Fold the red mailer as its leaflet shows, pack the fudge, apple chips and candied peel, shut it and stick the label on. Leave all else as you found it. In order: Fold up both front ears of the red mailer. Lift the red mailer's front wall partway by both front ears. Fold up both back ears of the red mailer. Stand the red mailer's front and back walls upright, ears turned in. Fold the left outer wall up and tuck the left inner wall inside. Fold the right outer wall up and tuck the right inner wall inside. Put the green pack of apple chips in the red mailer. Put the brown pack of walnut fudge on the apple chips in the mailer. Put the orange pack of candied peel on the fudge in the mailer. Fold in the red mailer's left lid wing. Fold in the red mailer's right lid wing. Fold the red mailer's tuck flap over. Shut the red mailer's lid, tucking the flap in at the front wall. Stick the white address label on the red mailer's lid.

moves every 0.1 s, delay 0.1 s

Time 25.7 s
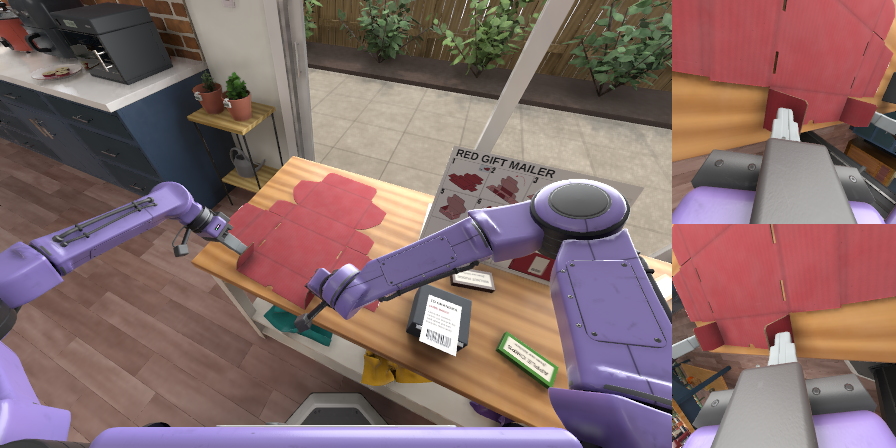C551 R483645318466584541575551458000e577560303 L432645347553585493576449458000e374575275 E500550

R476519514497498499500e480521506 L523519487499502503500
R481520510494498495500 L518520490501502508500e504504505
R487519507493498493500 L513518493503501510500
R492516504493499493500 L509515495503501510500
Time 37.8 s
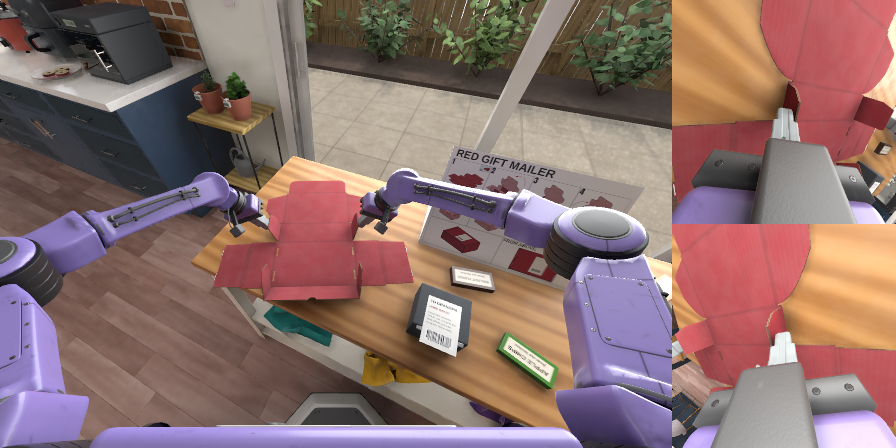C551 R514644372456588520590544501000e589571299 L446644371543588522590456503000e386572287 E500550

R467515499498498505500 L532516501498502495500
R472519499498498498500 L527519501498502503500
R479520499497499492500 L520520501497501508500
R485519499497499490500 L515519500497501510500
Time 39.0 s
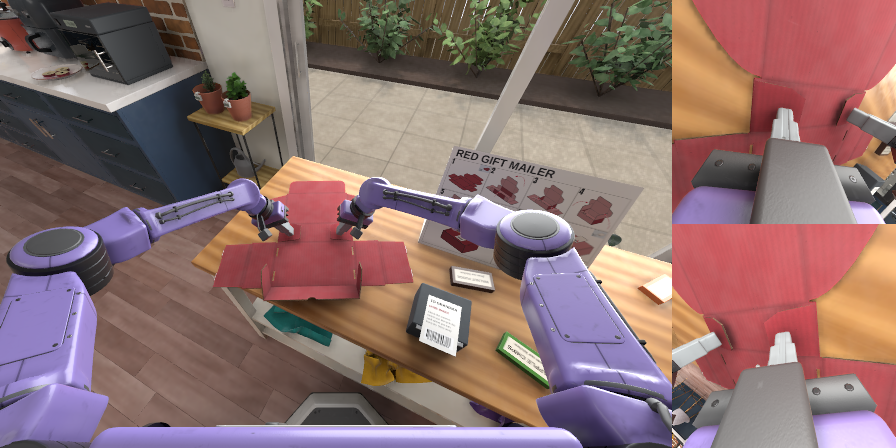C551 R499654372458590513590543502000e573577304 L461654371542590515591458502000e397576296 E500550

R497447500499484493540e492479502 L510445490501512509540
R501452500501476491540 L511448478506518513537
R506466499503468490540 L511463464513523517500
R509478500504463490538 L511477455517526520500
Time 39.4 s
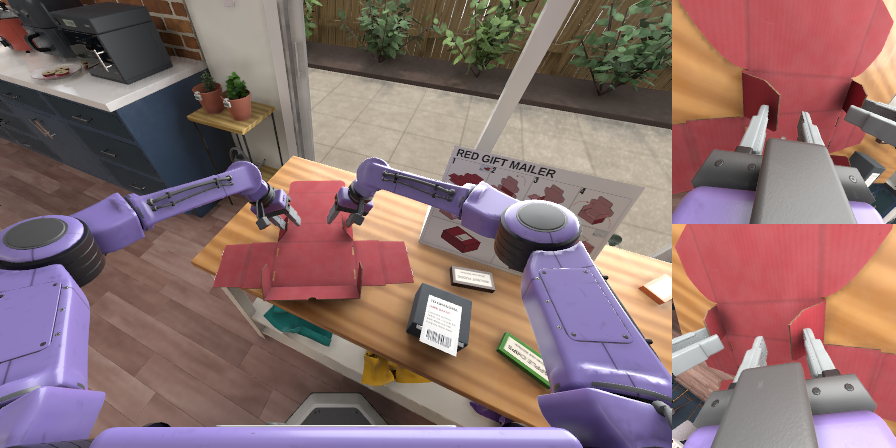C551 R499641372462592507592537513055e572571304 L463640369536592512593465492044e396569296 E500550

R511487500505461490500 L512487448520528521500e484475486
R512492500506460490500 L512491447521529522500
R513495500506461490500e486501502 L513492446522530522500
R513496500507461490500e488502502 L513492447522530522500
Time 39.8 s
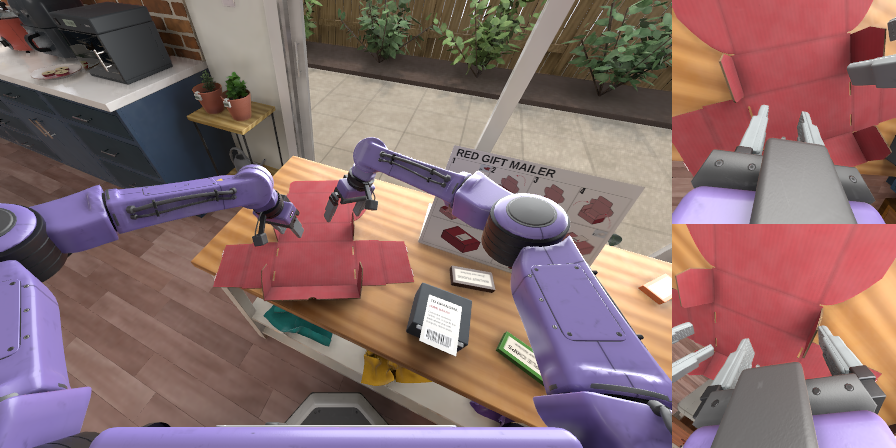C551 R502635372471596498582526551093e566570305 L467634354520595523591490460044e392560292 E500550

R513496500506461490500 L514495447521529522500
R513496501506460490500 L515498448521529521500
R513496501506460490500 L516502449521529521500e513490507
R513497502507460490500 L517507450522529521500e520494513
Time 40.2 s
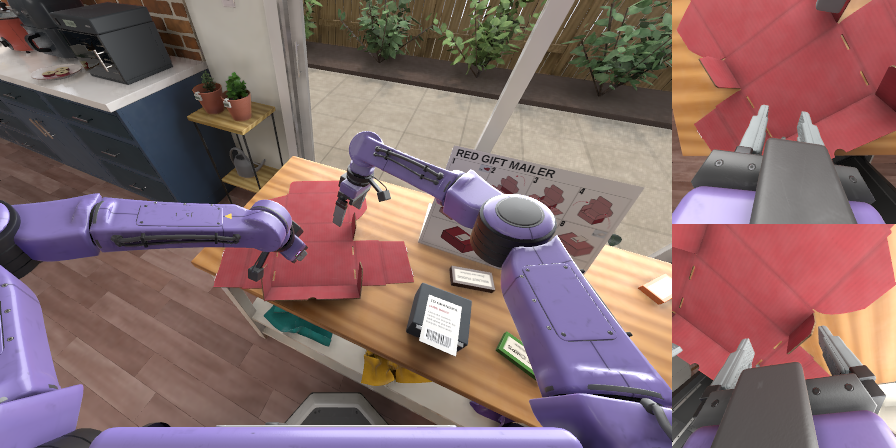C551 R506634372483598495555514582093e562570306 L471632338508591541572523435044e391554290 E500550

R514500502507461490500 L518511451522529522500e530498520
R513504502506462491500 L520514451522529522500e542501526
R510515501505470493500 L521516452522529522500
R507527500503480495500 L521518455521529521500
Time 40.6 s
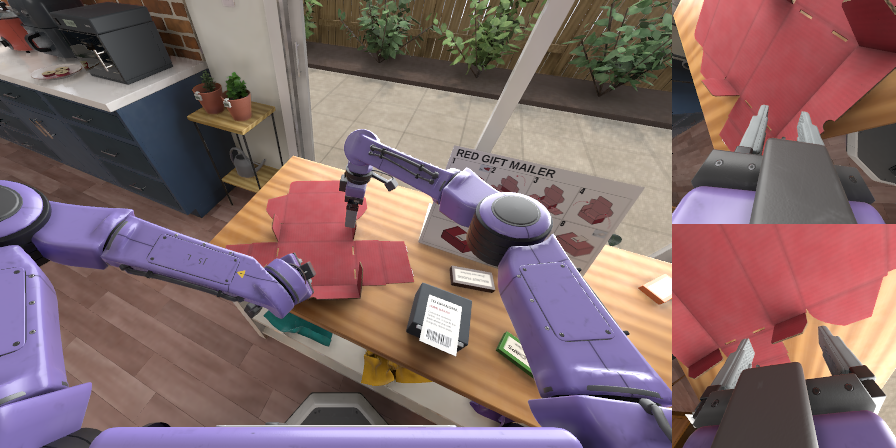C551 R510633372495600497516503599093e561569306 L476635322503580560541554426044e400553295 E500550

R504537499502489497500 L520524471518525517500
R502540499 L517530491513519513500
R500530499 L512534513508511508500
L508534526
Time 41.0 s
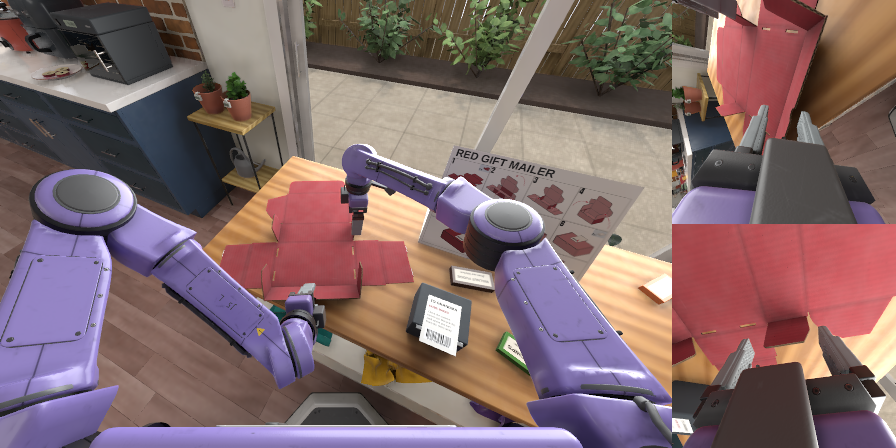C551 R512643372500600500498500600093e560573306 L482642311508567574507574433044e417557303 E500550

Re500507499 L504526526e504513503
R500501500 L502517518500501500460
L501508510500500500460
L500504505500500500460
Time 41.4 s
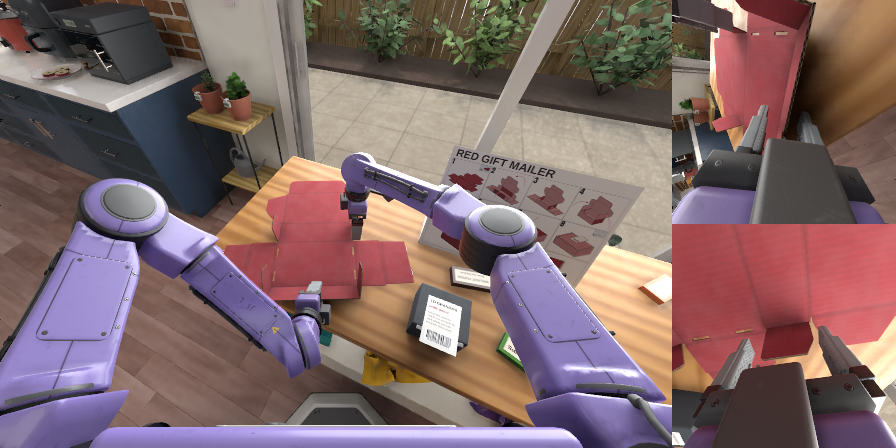C551 R512647372500600500497500600093e560576305 L484651318509565576502576435041e422562305 E500550

hold
hold
hold
R500503496 L500500502493500500500
R501504492 L500499503486500500500
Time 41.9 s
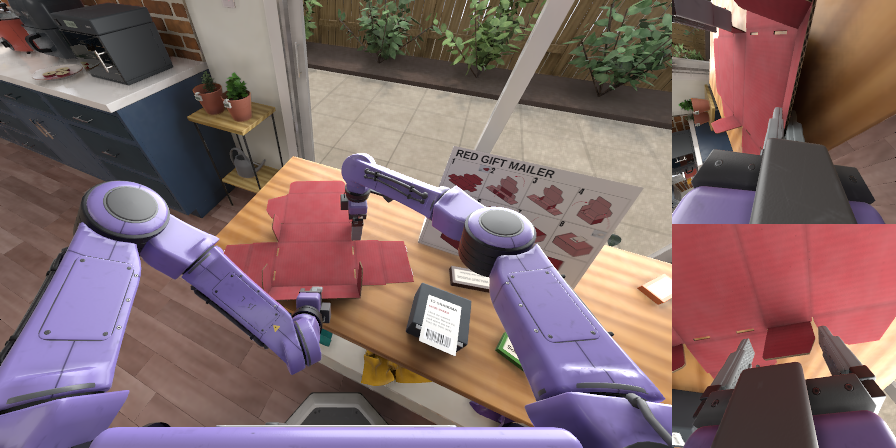C551 R512648372500600500498500600093e560577306 L484652320509564576502576435007e422563305 E500550

R501502490 L500498505480500499500
R502497490 L499497505477500499500
R501491488 L499497506477499499500
R500487486 L499497507477499499500e482483490
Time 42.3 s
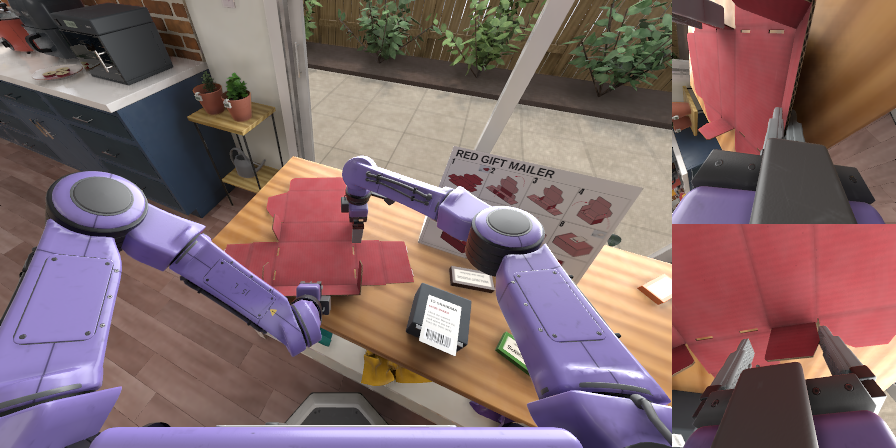C551 R512648370500600501498499600094e563576306 L484651320510576564501564424007e417556303 E500550

R500485482 L499498508477498500500e486488492
R500484478 L500499508477498500500
R500486473 L500500509477497500500
R500487469 L500500509477497500500
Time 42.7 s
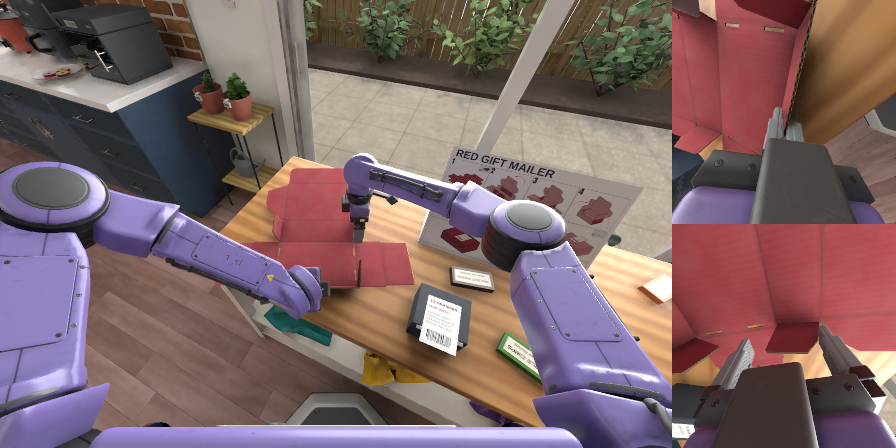C551 R512643366500600502498498600094e569572305 L484650322510590543500543410007e411551300 E500550

R500492466 L500501509478497500500
R501496465e522492494 L500501509478498500500
R501501465e519496495 L500502509478498499500
R501505465e519499494 L500502509478498499500
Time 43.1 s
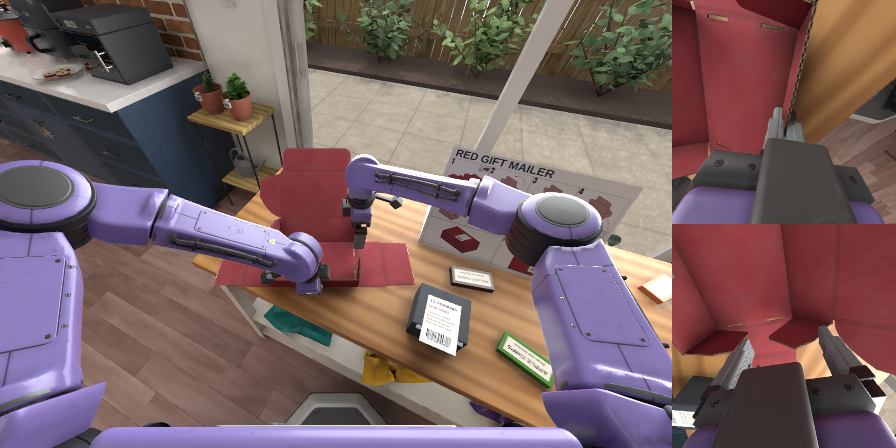C551 R512638358500600503498497600094e576567304 L484649324510597520501520402007e410550299 E500550

R501509469 L500503507484498499500
R501512473
R501512481
R501512488496500500486 L500503502
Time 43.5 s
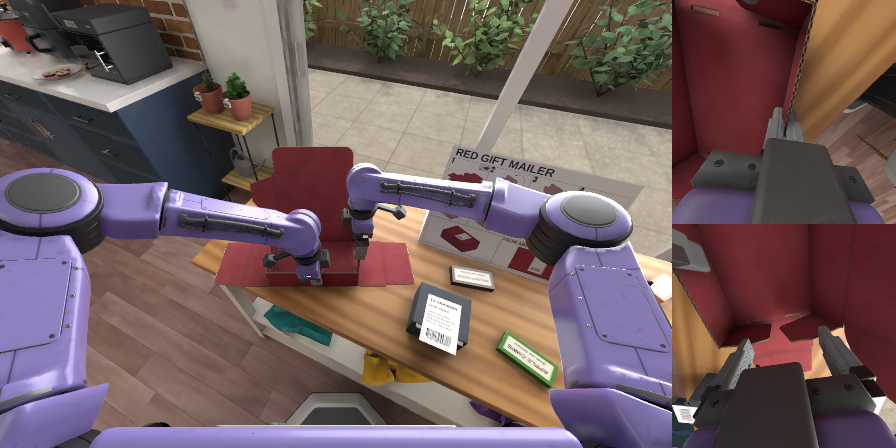C550 R512637348500600503498497600094e581565302 L484648326510599501501501400007e409553301 E500550

hold
R501508499
hold
hold
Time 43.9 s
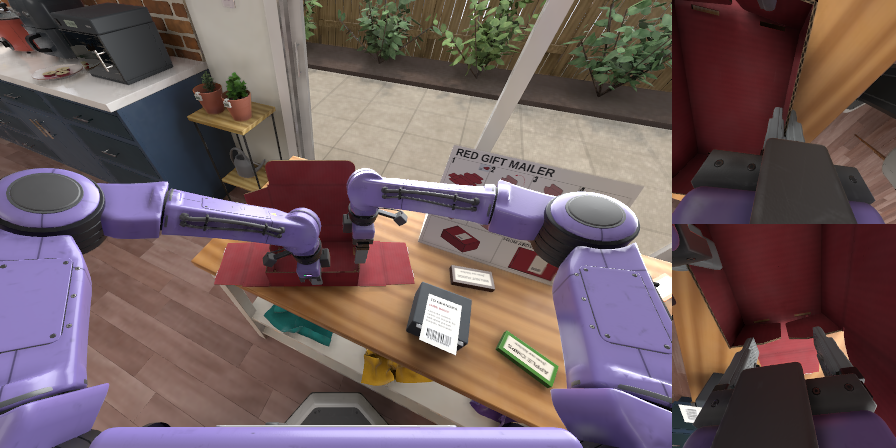C550 R513638345500600502498498600079e583565302 L484648326510599501501501400007e410553301 E500550

hold
L500503501499498500521
hold
hold
hold
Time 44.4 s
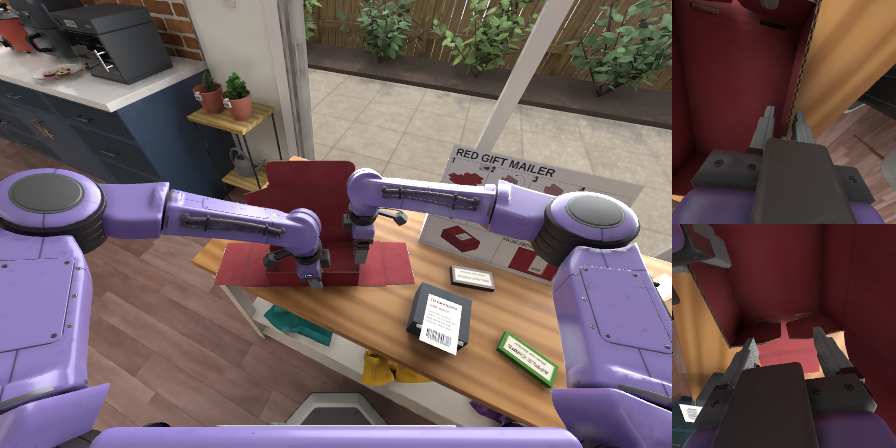C550 R512638345500600501498499600080e582565302 L484649326510599501502500400028e410554301 E500550

L499488501500500500500
L496467500500501500500
L487450501500498500500
L473446502499491501500e471471477
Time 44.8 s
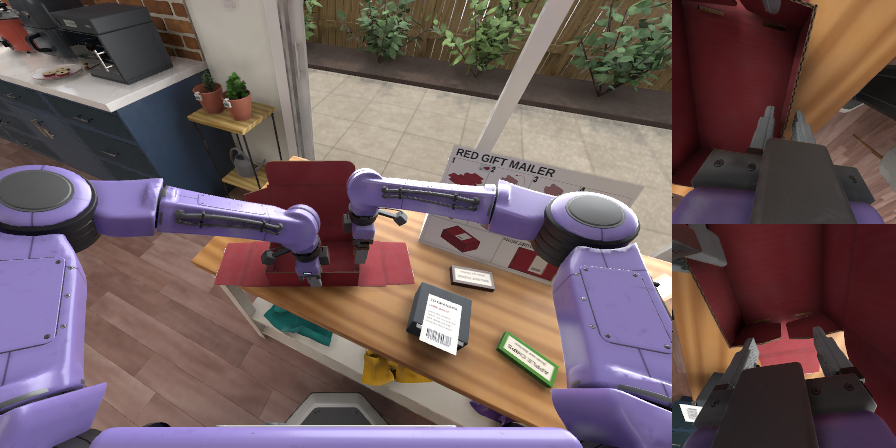C550 R512638345500600501498499600080e582565302 L484643326510599501502501400028e409552300 E500550

L456458505499481502500e463477472
L442475509498472502500e459485470
L432490511498465503500e458491468
L426498512498462503500e460496467
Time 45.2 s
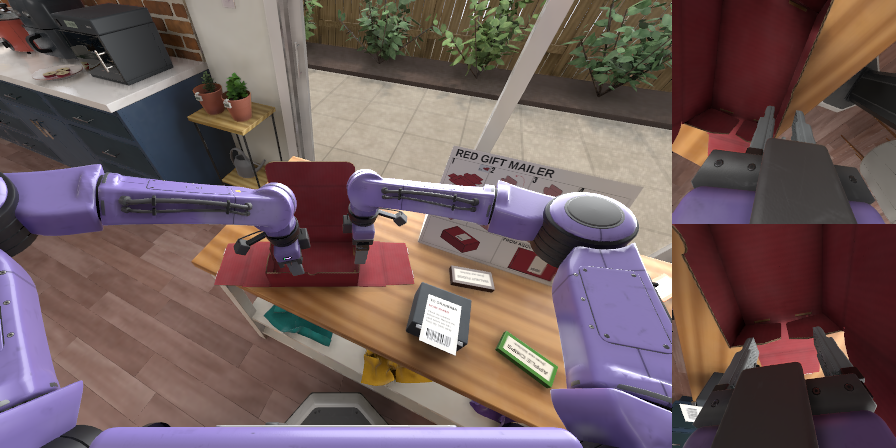C550 R512639345500600501498499600080e582566302 L470631327509600502522500402028e399544292 E500550

L425503512498460503500e463499467
L424506513498459503500e466502468
L425509515498459503472e471504471
L426514518498459504500e477507477
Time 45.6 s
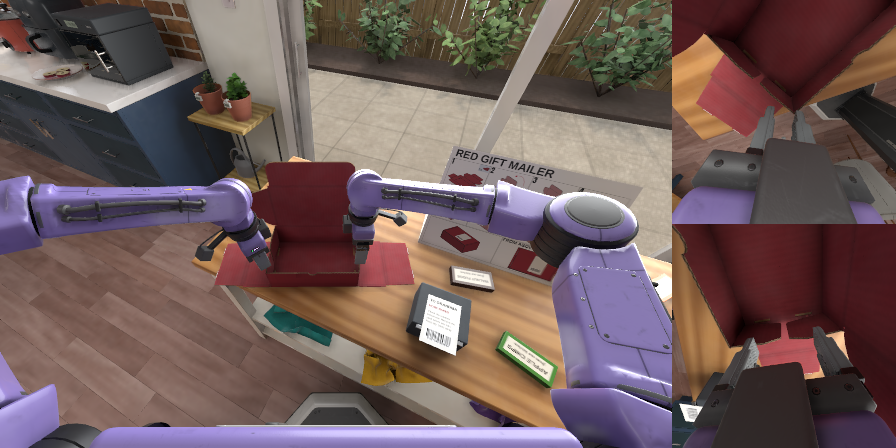C550 R513639345500600501498499600080e582566302 L447631331505600504560500420027e386544282 E500550

L428519521498459504500e483509484
L430523524498459504500e488511491
L431527525498460503500
L433530524498461503500
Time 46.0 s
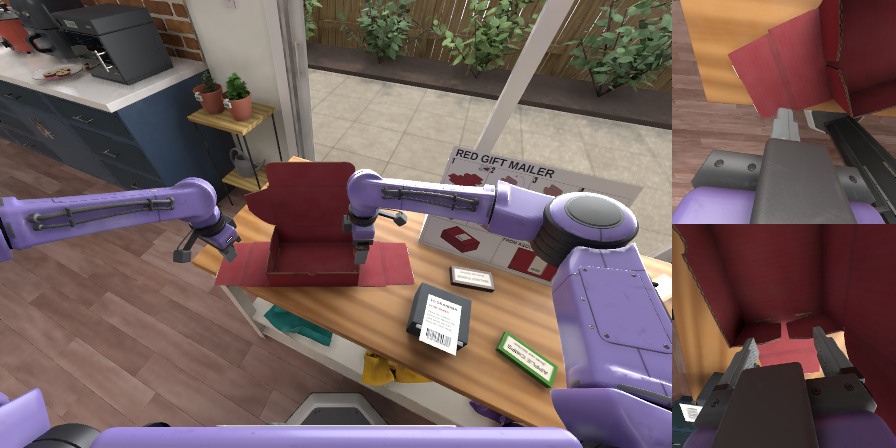C550 R513639345500600501498499600080e582566302 L425637337501600503589501454000e380546276 E500550

L441538521499465503500
L456549517499473503500e505519515
L472549512500482502500e506521517
L486536507
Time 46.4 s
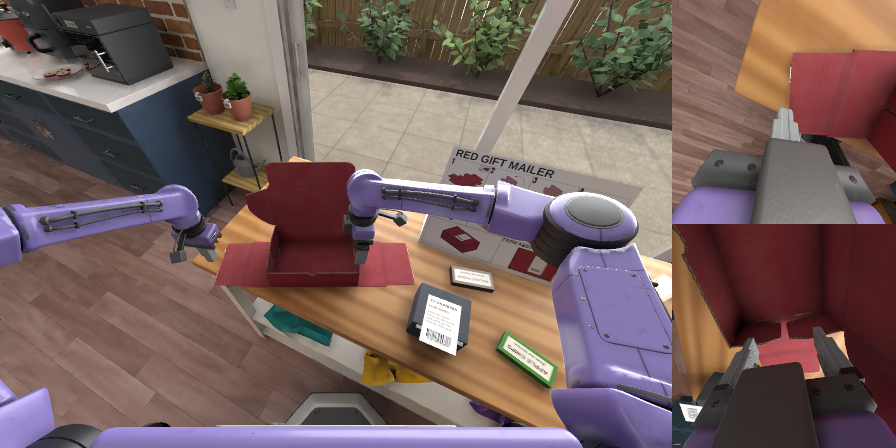C550 R513639345500600501498499600080e583565302 L408649344498600501599502488000e379550277 E500550

L494519503500496501500
hold
hold
hold
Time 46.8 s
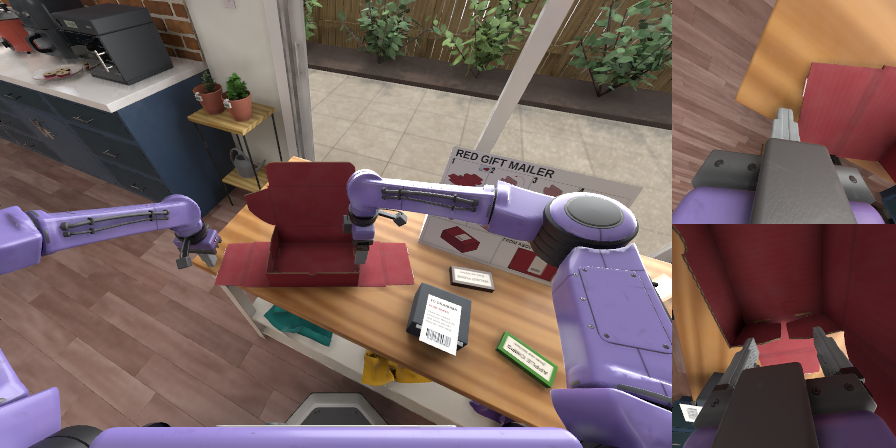C550 R513639345500600501498499600080e582566302 L405655344497600500600503494000e380554280 E500550

hold
hold
L501501503
L501502503
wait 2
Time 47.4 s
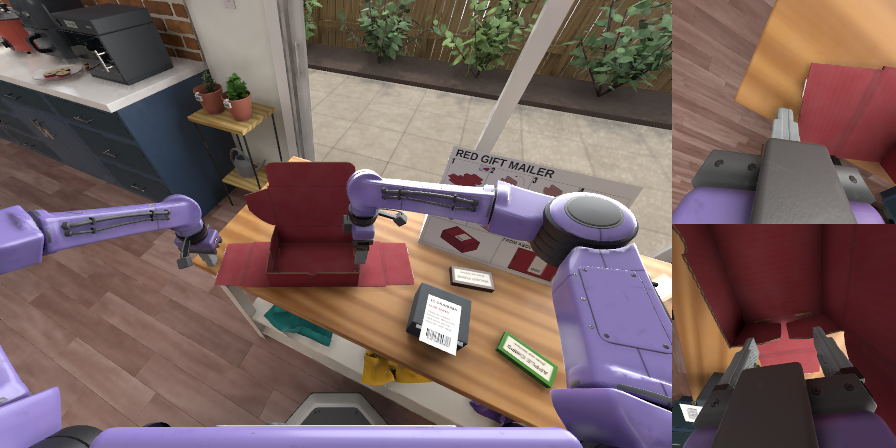C550 R513639345500600501498499600080e582566302 L406655345496600500600504494000e381554280 E500550

hold
L503504503500501500500
L506508503
L510508503
L511506502
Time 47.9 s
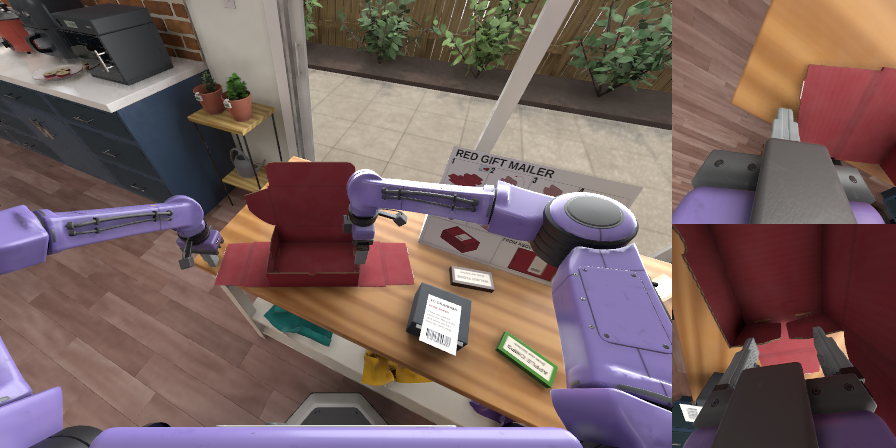C550 R513639345500600501498499600080e582566302 L407657345497600500600503493000e381554281 E500550

L510502502
L507500502
hold
hold
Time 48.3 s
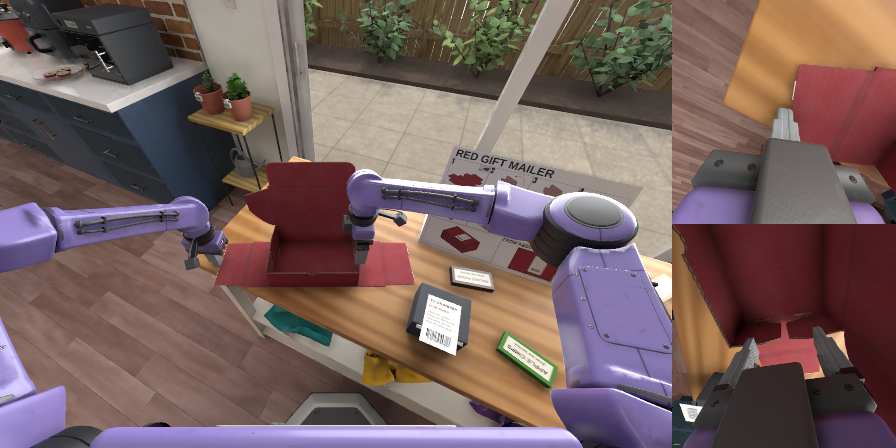C550 R513639345500600501498499600080e583566302 L409657345496600500600504493000e383554283 E500550

L503496501507498498500
L504491501515495496500
L506485501519492488500
L510480501518490480500e464510451
L515476501513492469500e463522447
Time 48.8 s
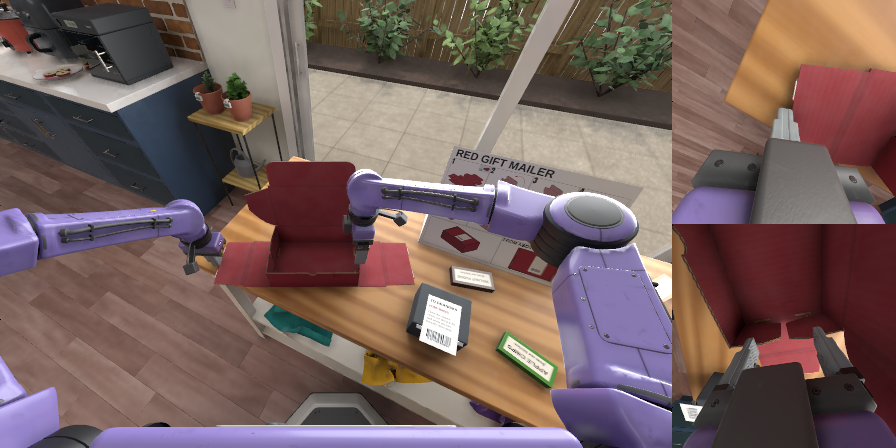C550 R513639345500600501498499600080e583565302 L409655345499599511600501498000e379553278 E500550

L521474501507495462500e468531451
L527474502502499457500
L532476502498503455500
L535482502494507455500
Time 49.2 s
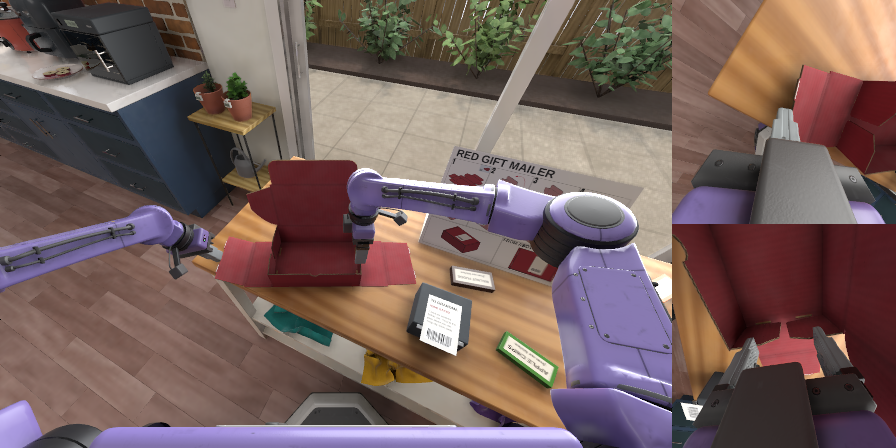C550 R513638345500600501498499600079e583565302 L414648345532592522594467503000e369560263 E500550

L534488503491511457500
L529495503490513464500
L524500504490512473500
L522499503493508486500
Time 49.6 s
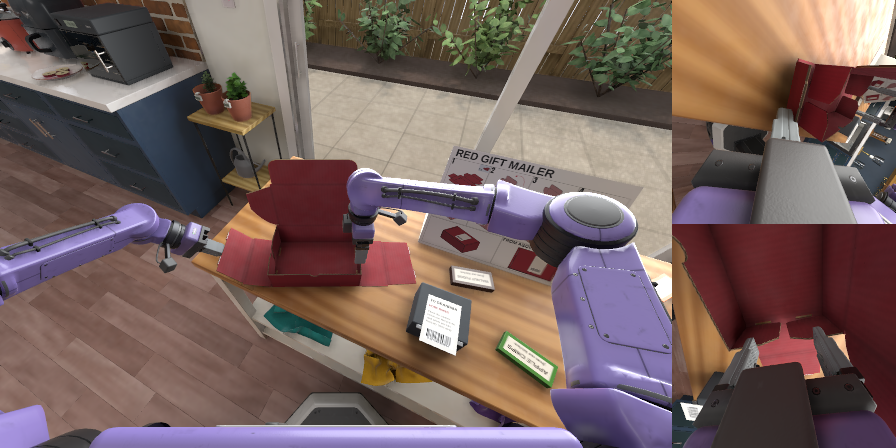C550 R513638345500600501498499600079e582565302 L423643345570570510571429500000e370566267 E500550

L520496502496505498540
L516496501499502505540
L512498501500501507540
L517497501500500507532
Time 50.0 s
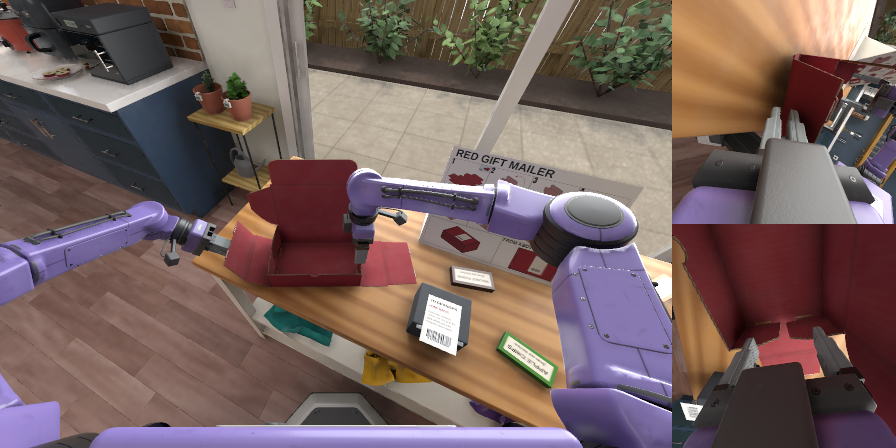C550 R513638345500600501498499600079e582565302 L429642345578563500563422500028e373568273 E500550

L524492501
L533490501499500505500
L537490501499500505500
L539493501499500510500
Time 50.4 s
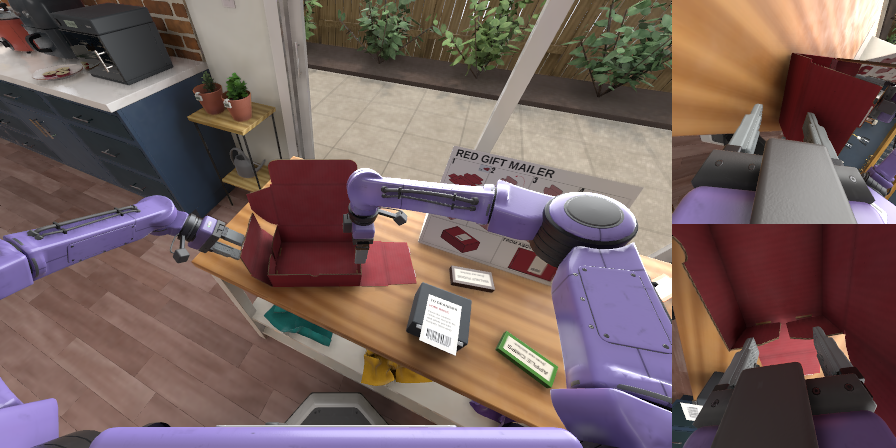C550 R513638345500600501498499600079e582565302 L435640345574567500567426500060e374565274 E500550

L540496501500500516500e517478519
L544500502500501524500
L546503502500501528500
L536503502500500522500
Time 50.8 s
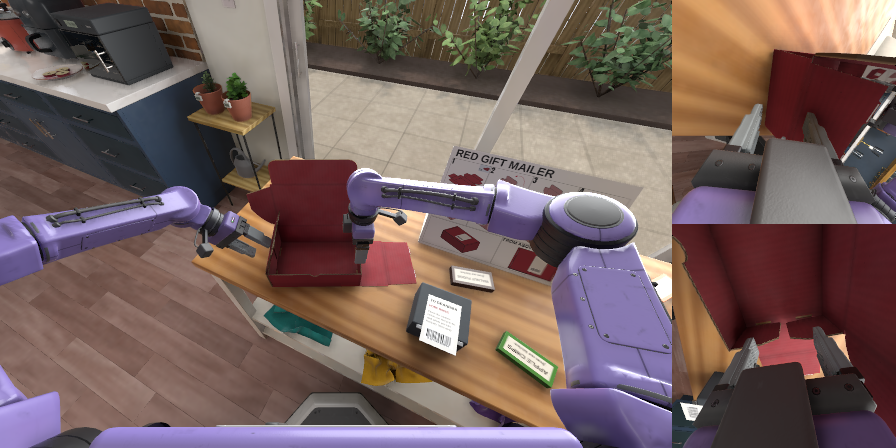C550 R513638345500600501498499600079e582565302 L448638345563577500577437500060e379558279 E500550

L524503501500500514500
hold
hold
hold
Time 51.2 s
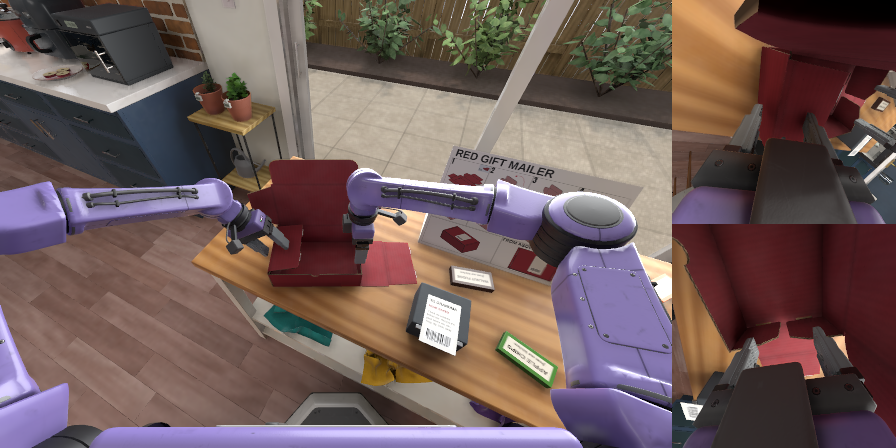C550 R512638345500600501498499600079e582565302 L456639345547588500588453500060e388549286 E500550

hold
hold
hold
L504501501
L508503499499500502500
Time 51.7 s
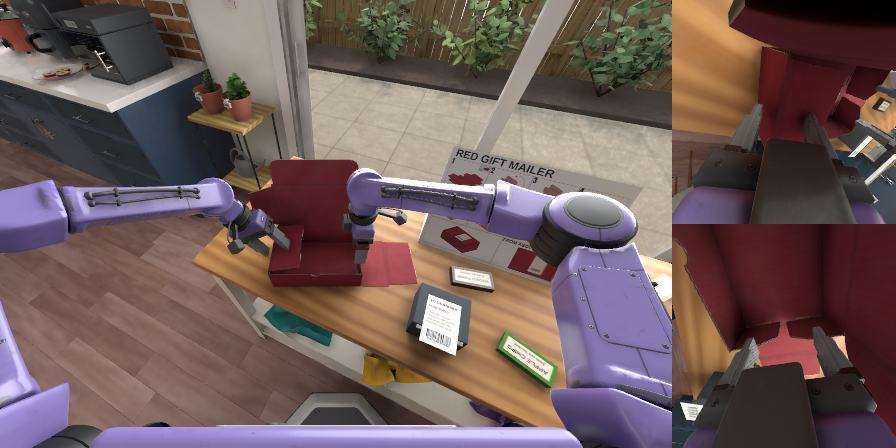C550 R513638345500600501498499600079e582565302 L457639345547588500588453500060e389549286 E500550

L509510495495502511500
L507518490490504521500
L505522483485505529500
L502521480482505531500e561487529
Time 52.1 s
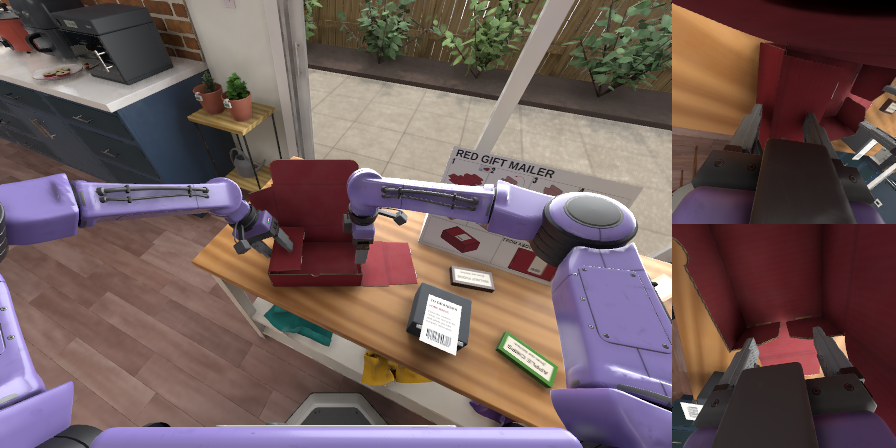C550 R513638345500600501498499600079e583565302 L459640344540592496592460500060e394546290 E500550

L501515483486504523500e546494521
hold
hold
hold
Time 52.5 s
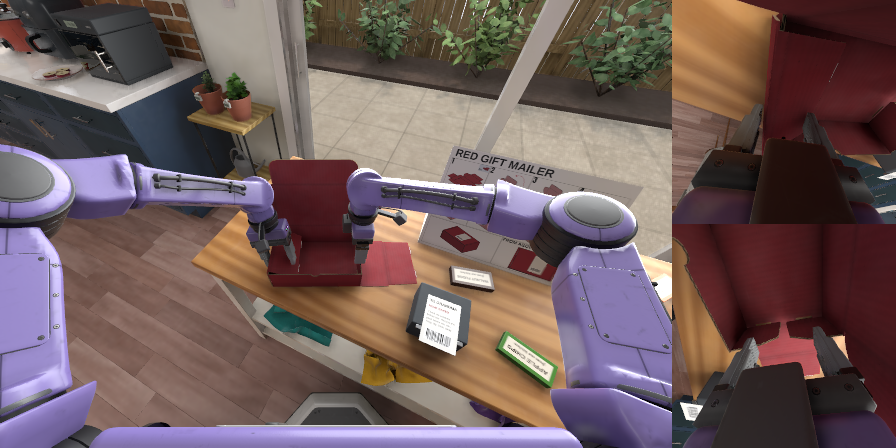C551 R512638345500600501498499600079e582565302 L459645338514597480599486500060e409543297 E500550

L499502500499500501500
hold
hold
L500501501
L499504496496500506500
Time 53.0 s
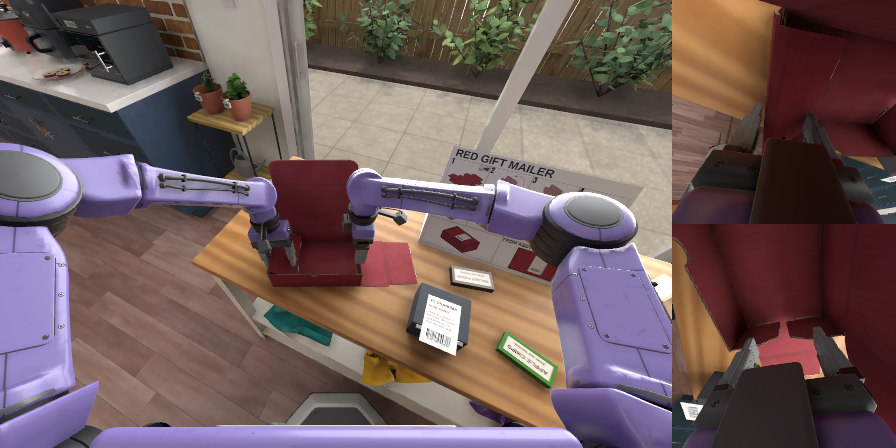C550 R512638345500600500498500600079e582565302 L459646338512597479599487500060e410543297 E500550

L498509488488501515500
L495513482481500523491
L492515482476500526500
L490512487479499521500
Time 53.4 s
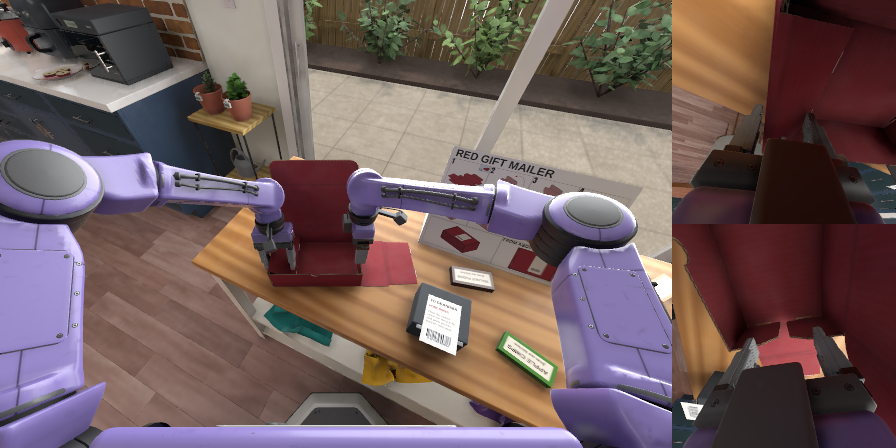C550 R513638345500600500498500600079e582565302 L459648335501596471600499500051e417543300 E500550

L489509493486499512500
L489505497493500502482
L488501500498500496500
L491501500499500495490
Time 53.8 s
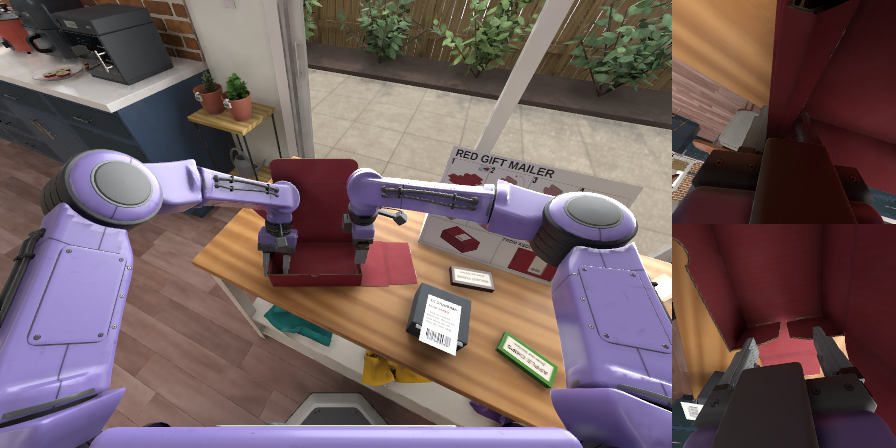C550 R513638345500600500498500600079e582565302 L455650332486588454599515500036e426549303 E500550

L493501500499500498490
L495501500500500500490
L496501500500501501490
L498502501500501502491
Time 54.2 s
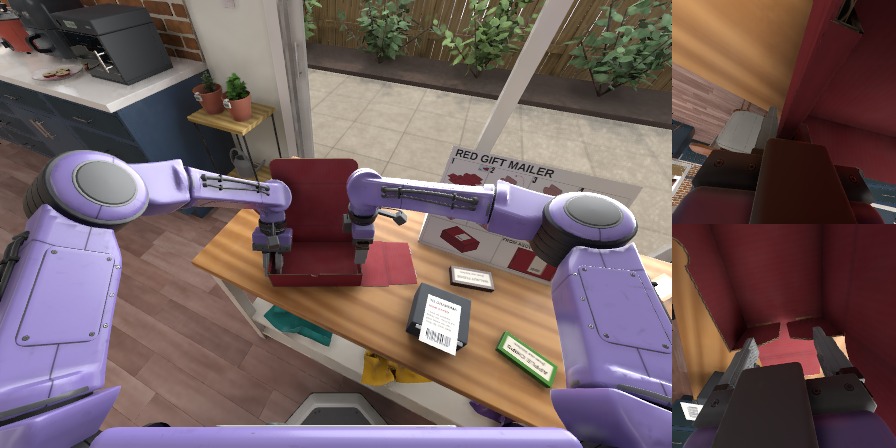C550 R512638345500600501498499600079e582565302 L453650331492588454600510501019e422549303 E500550

L499502501500501502492
L499502501500500502492
L499502501500500503493
L498502501500500504493
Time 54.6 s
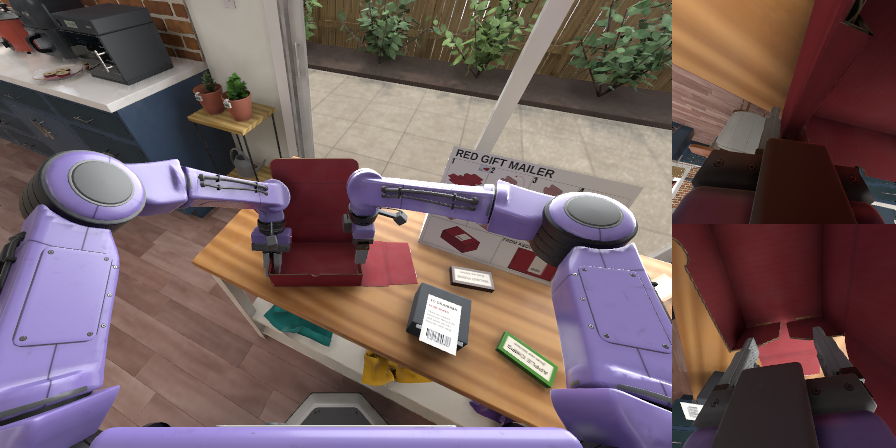C550 R513638345500600501498499600079e582565302 L453650332493589454600508500015e422548303 E500550

hold
hold
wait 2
L498508501500501504508
L498514501
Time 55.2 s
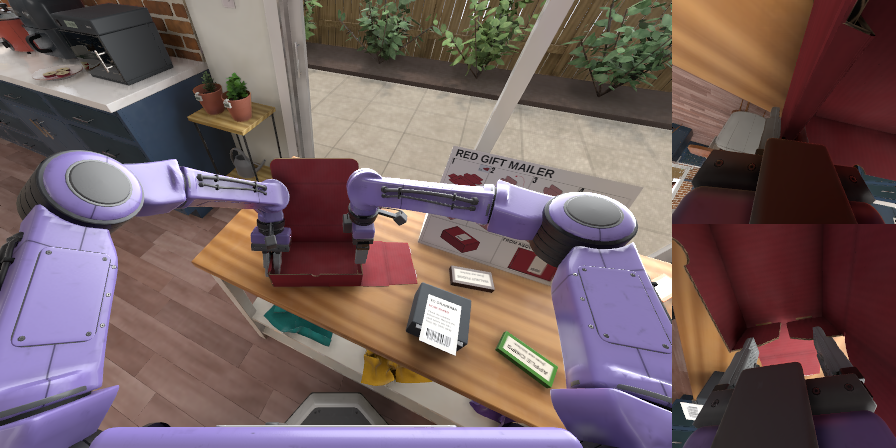C550 R513638345500600501498499600079e582565302 L453650331494589454600507500014e421548303 E500550

L498518501e507512505
L499522501499500503508e504516505
L498524500499500503500
L499522500498500502508
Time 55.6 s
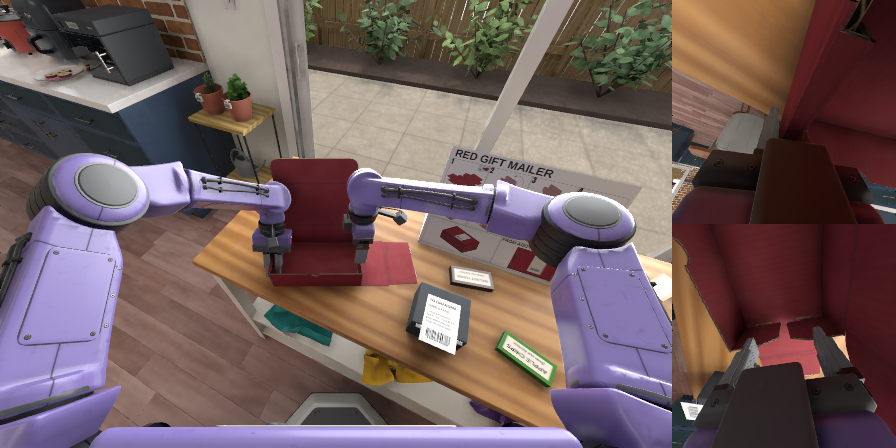C550 R513638346500600501498499600079e582566303 L453652333492589455600509500017e422550304 E500550

L499519499
L499516498
hold
hold
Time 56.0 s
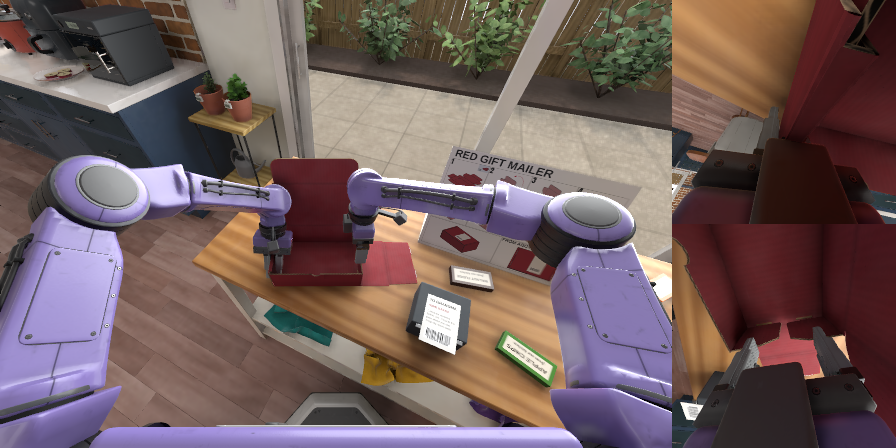C550 R513638346500600501498499600079e582566303 L453654333492590458600509500017e421551304 E500550

hold
L498515497494499502513
L497516497
hold
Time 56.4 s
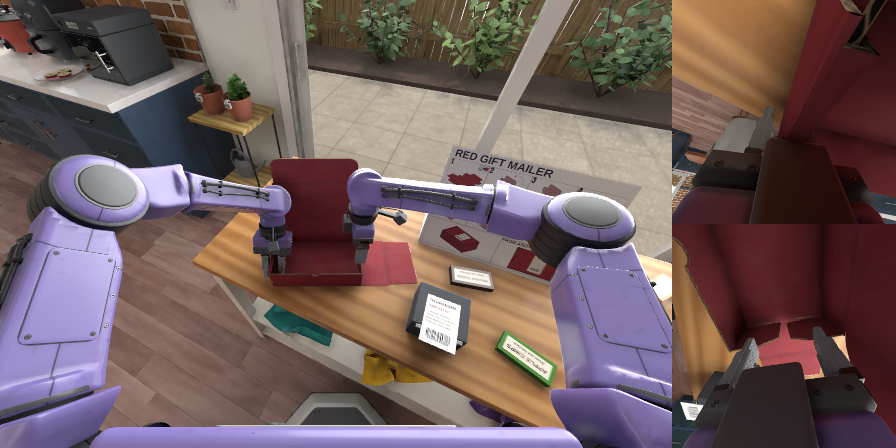C550 R513638346500600501498499600079e582566303 L453654333492591459600509501030e421550304 E500550

hold
hold
hold
L498514496491500501500
hold
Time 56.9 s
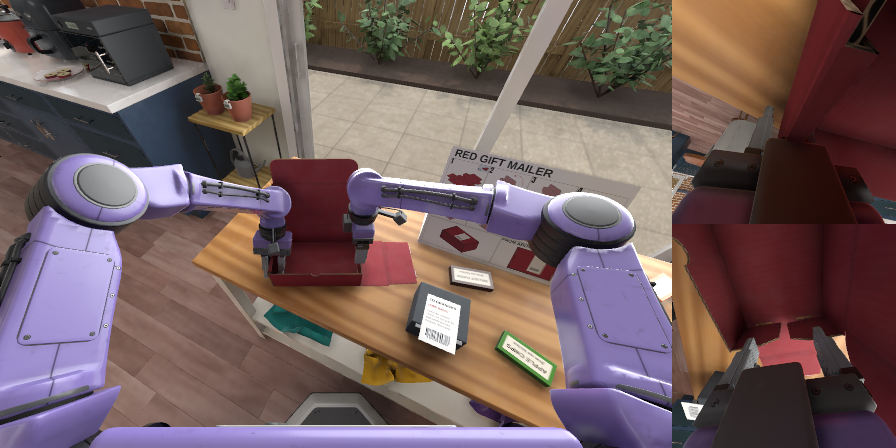C550 R512638346500600500498500600079e582566303 L453654334491592461599510501030e421550304 E500550

hold
L498513495
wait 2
R509496495500513499515 L501506494491500495500
R520485489500526499500e522485490 L504500494491500489500
R532480486500538499500 L504499493491501489500
